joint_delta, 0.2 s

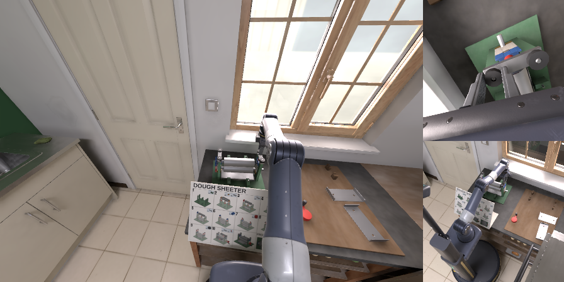R joints 6 67 28 0 85 88, 713 -72 205, 0 0 -100, -100 8 0, 29. Torso joints 559. Base. Camera 29 162 798, 78 8 -61, 10 -99 0

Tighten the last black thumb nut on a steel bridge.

R500500500500502771494 B500500500
